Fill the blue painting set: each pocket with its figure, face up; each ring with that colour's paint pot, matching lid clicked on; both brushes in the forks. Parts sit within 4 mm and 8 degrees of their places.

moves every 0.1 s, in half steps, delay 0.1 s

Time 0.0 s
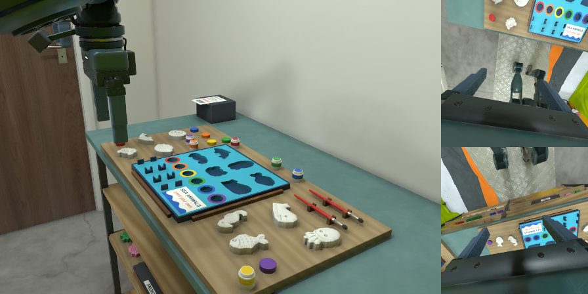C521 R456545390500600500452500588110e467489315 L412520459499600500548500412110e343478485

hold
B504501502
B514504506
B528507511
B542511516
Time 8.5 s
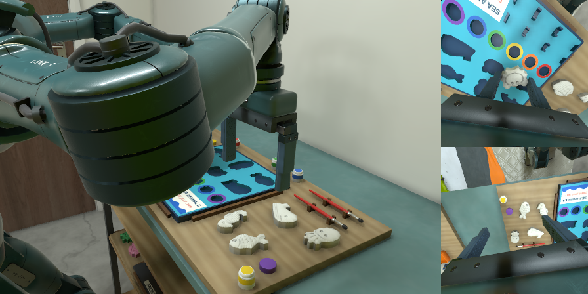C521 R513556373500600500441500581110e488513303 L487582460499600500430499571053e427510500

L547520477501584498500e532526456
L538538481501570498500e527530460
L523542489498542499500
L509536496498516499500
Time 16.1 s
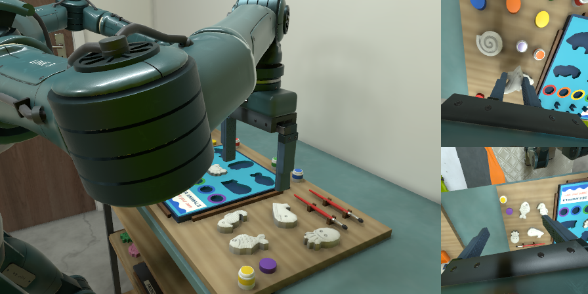C521 R513556373500600500441500581110e488513303 L466582501498600500555500416031e398505522

L564502472501404498500e562496463
L567500471501404498500e560496459
L567500471501402498500e559504457
L567500471501402498500e559508454
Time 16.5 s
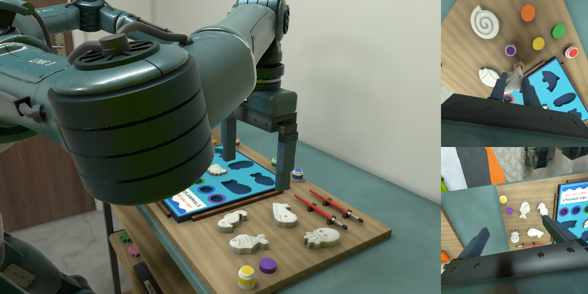C521 R514556373500600500441500581110e488513303 L480582495499600500596501472031e411505514

L566500473499402497500e555508452
L566502473499404497500e553510448
L558518475500414500500e549522448
L549536478500428500500e544534452
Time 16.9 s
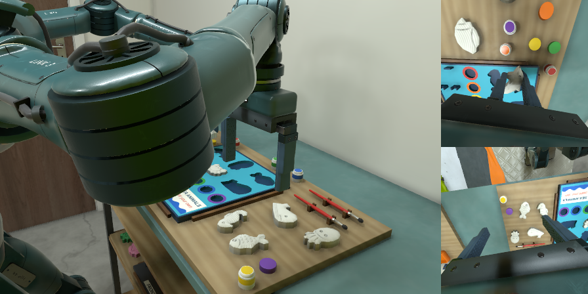C521 R513556373500600500441500581110e488513303 L494583489499600499591501541031e423507503

L529542487501456498500e532532468
L512536496501482498500e514522485
L502520501
R500500500 L500508500
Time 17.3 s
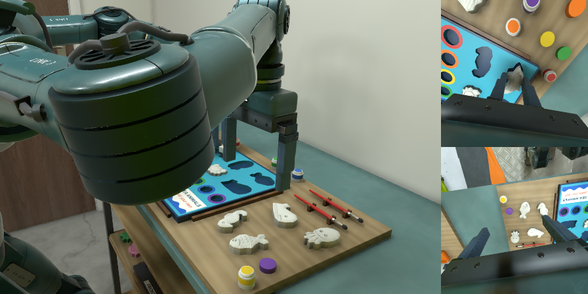C521 R514556373500600500441500581110e488513303 L501590486499600500571501570031e430513496

hold
hold
hold
L499502502500498500500
L499506502500496500500
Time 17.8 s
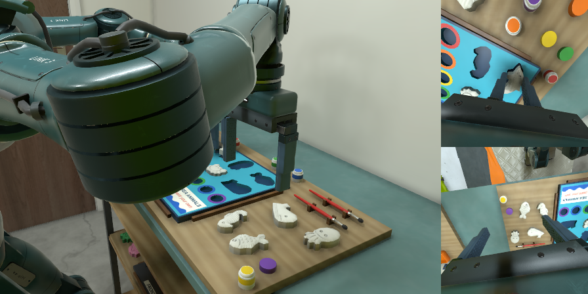C521 R514556373500600500441500581110e488513303 L501591486500600500571501570031e430513496

L500510500
L500510500
L500510500
L500510500
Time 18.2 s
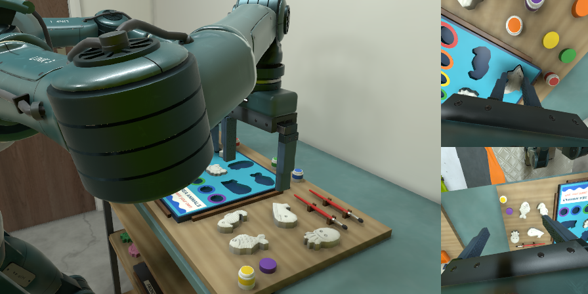C521 R514556373500600500441500581110e488513303 L501593486499600500570501571031e430514496

L500510500
L500510500
hold
hold
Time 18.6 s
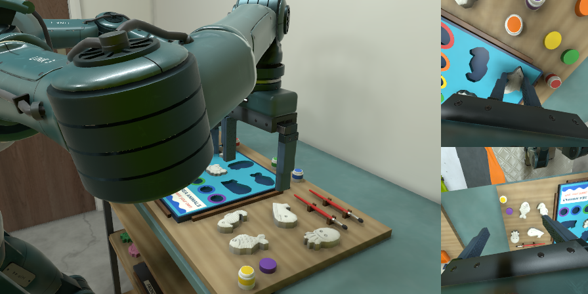C521 R514556373500600500441500581110e488513303 L501595486499600500570501571031e430516496

L500500500
hold
L500500500500500500510
hold
hold
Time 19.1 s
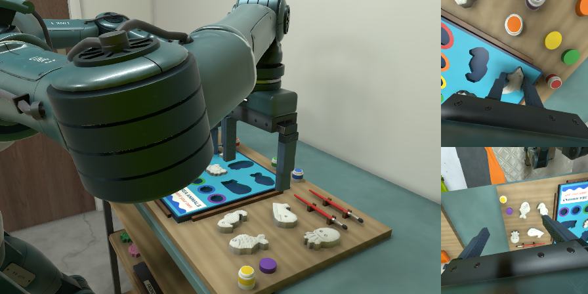C521 R514556373500600500441500581110e488513303 L501595486500600500570501571040e430516496

hold
L500498500
L500486500
L500468500
L497440501
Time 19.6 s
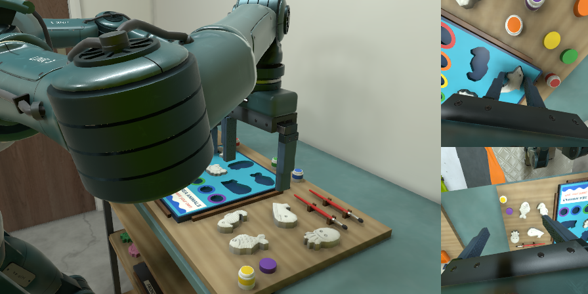C521 R514556373500600500441500581110e488513303 L501593486500600500570501571041e430515496

R500502500500502500460 L486420503500502500500
R500510504500506500460 L452428510500508500500e457436544
R499522509500512500460 L412452517499512502500e430438565
R500542519500524500460 L389474521499514502500e410450574
